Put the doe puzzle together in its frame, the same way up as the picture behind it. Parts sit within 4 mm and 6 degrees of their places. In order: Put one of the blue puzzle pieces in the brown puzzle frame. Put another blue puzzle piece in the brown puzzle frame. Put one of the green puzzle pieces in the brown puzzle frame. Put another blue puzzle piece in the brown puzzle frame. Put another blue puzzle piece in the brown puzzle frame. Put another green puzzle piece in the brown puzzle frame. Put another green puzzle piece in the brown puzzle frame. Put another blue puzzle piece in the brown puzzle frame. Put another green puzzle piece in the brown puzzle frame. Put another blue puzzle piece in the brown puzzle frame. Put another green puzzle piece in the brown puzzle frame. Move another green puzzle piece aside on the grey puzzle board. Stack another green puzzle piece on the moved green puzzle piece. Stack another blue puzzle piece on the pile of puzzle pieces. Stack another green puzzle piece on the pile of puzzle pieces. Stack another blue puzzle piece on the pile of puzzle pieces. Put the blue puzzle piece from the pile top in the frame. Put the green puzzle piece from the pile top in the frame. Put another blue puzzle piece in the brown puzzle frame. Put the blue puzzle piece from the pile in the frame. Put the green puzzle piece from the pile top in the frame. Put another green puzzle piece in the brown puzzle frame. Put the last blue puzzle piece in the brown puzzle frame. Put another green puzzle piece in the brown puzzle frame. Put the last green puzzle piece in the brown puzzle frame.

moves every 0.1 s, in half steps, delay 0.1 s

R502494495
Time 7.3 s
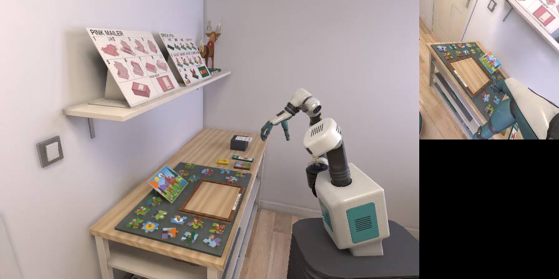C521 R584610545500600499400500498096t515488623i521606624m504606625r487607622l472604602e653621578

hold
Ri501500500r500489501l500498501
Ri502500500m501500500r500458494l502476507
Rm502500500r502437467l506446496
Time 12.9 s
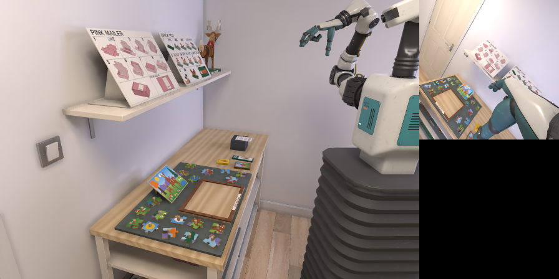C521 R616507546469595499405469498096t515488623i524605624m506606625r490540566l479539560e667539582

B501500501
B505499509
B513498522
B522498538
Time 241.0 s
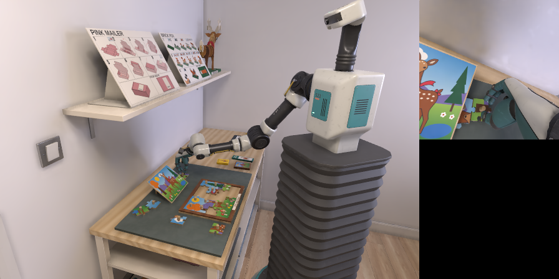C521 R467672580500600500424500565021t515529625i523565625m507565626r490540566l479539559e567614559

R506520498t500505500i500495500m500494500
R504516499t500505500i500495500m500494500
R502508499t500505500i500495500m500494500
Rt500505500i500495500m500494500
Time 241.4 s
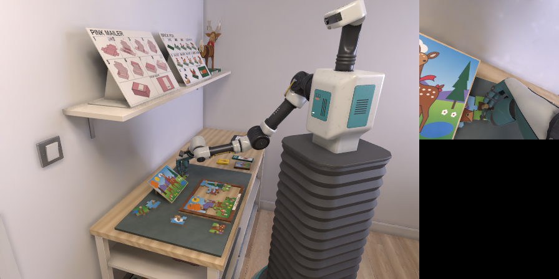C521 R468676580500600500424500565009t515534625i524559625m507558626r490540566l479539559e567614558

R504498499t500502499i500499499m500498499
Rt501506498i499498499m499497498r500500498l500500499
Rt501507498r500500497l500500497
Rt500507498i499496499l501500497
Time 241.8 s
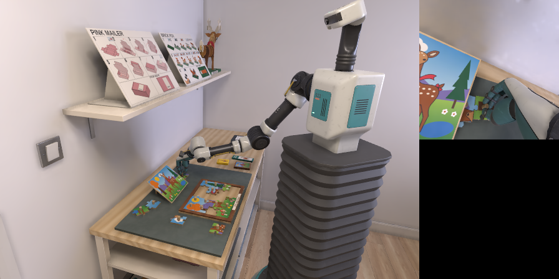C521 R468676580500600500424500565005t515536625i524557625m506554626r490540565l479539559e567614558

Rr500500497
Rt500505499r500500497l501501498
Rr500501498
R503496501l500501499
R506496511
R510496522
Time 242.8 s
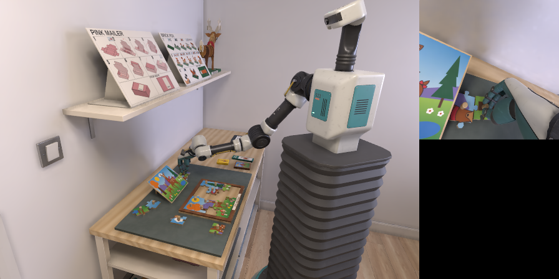C521 R470676586500600500424500566004t515536625i524557626m506554625r490541561l479540555e568614562

R513496529
R510496520
R506496511
R503494501t500505498m500499500
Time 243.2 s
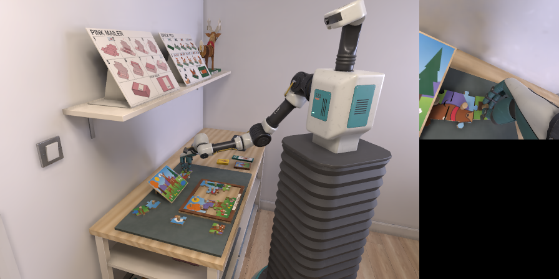C521 R472676592500600500424500565004t515536625i524557626m506554625r490541561l479540555e571613567

R503476497
R508456493500498500500
R526442479500488500500
R551444460500474500500
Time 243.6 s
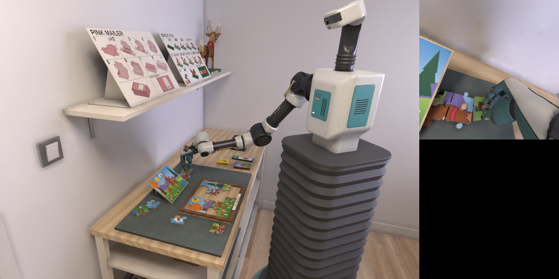C521 R473673592500600500424500565004t514537624i524557626m506554626r490541561l479540555e572613569

R572460441500458500500
R582478433500448500500t501506499m500498499
R585490430500442500500r499501499
R583492431499442498500i499496499m500497499l500500499
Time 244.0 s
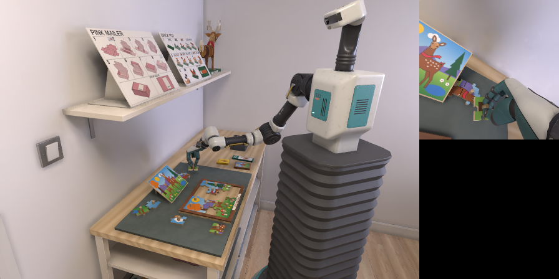C521 R485665582500600500411500545004t514537624i524557626m506554626r490541561l479540555e588615579

R578494434499446498500t501506498r500501498
R566496443499454498500
R548498456498470501500
R532498471498484501500
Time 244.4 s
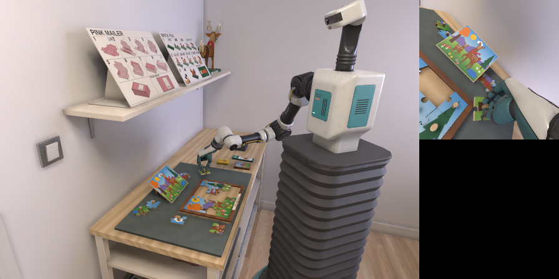C521 R500664570500600501401500510004t514537624i523557626m506554626r490542559l479540554e602613588

R515498484m500498499
R506498493t501505499
Rr500500501
Rl500500501
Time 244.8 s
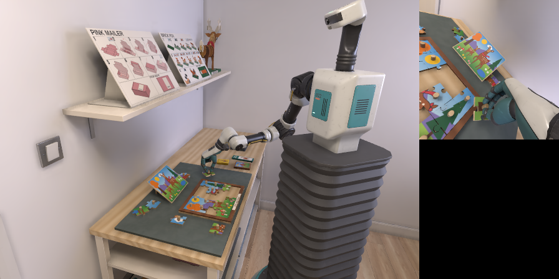C521 R504664566500600500400500503004t514537624i523557626m506554626r490542559l479540554e606612589

Rm500499499
hold
hold
R499498496
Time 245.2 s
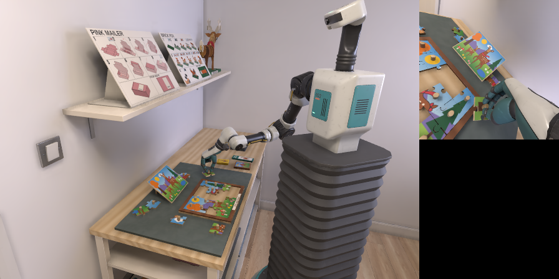C521 R504664566500600500400500504004t514536625i523557626m506554626r490542560l478540555e606612589

hold
hold
R499498498
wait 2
B501501504
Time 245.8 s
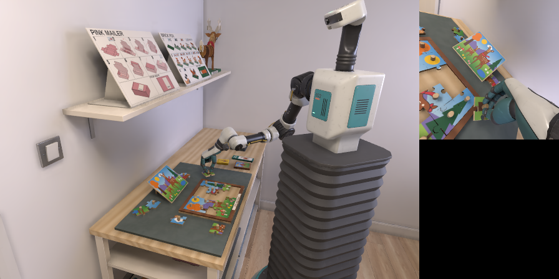C521 R504664566500600500400500504004t514536625i523557626m506554626r490542560l478540555e606612589

B503502516
B506505533
B508508549
B510510561
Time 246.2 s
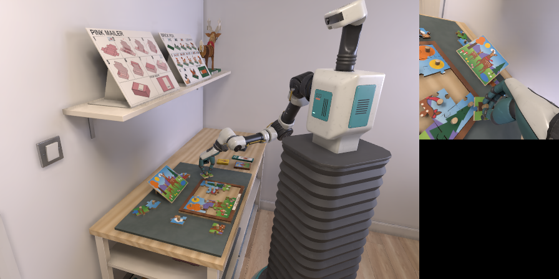C521 R501664560499600500400499499004t514536625i523557626m506554626r490542560l478540555e601612586

B512512568
B513512570
B512511567
B510510560
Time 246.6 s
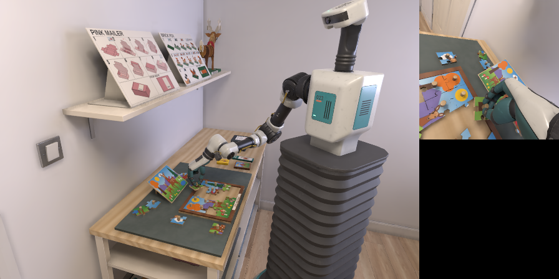C521 R488664529500600500402500480004t514536625i523557626m506554626r490542560l478540555e582612574

B508508548
B505505531
B502502514
hold
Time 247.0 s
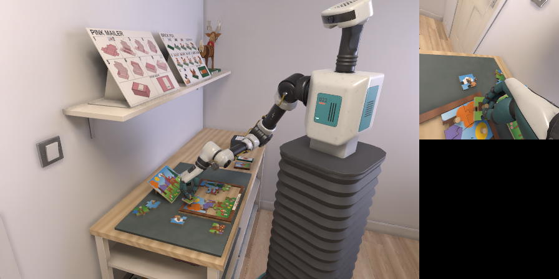C521 R483664504500600500406500467004t514536625i523557626m506554626r490542560l478540555e570612563

hold
hold
hold
hold
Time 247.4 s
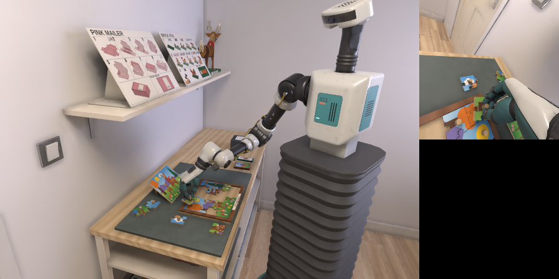C521 R483664504500600500406500466004t514536625i523557626m506554626r490542560l478540555e569612563

R522498490500492500500
R547500482500482500500
R579502472500462500500
R596504466500448500500
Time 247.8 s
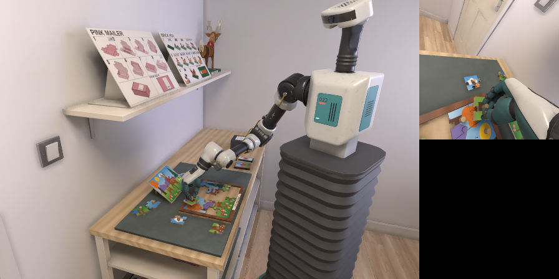C521 R487664503500600500408500461004t514536625i523557626m506554626r490542560l478540555e572612564

R600508465500444500500
R591512468502452499500
R560524478501470497500t502506498m500498499
R529532487499486498500t502507498i499495498l500500499
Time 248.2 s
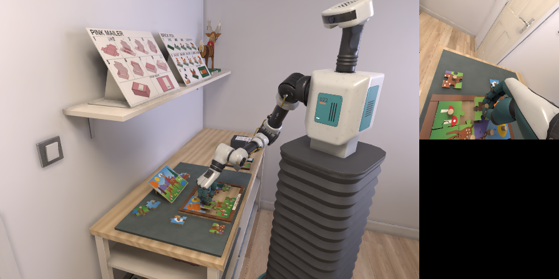C521 R506666497499600500426500433004t514536625i523557626m506554626r490542560l478540555e582612567

R507528495t501505498i499496498
R501516497l501500500
R499504498
hold
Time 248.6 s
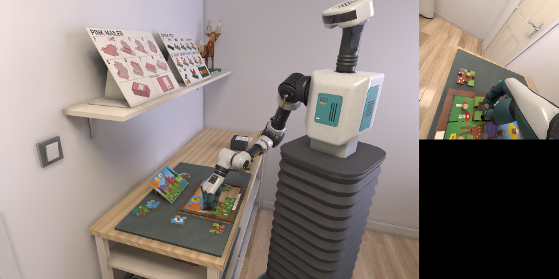C521 R509672495500600500430500428004t515536624i523557625m506554625r490542560l478540554e586614565

hold
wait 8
R501498497504502505500
R504498499506506511500
R506496498508510516500
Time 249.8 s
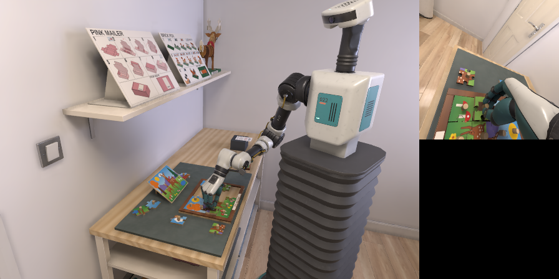C521 R509672495499600501430500429004t515536624i523556625m506554625r490542560l479540554e587614564

R506496498510510520500
R503498497508508516500
R501504497
R499504498
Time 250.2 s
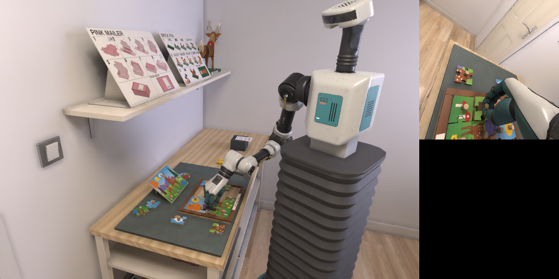C521 R510671495488599506426495433004t515536624i523556625m506554625r490542560l479540554e595618558

R500504500
R499502498
hold
R500498496
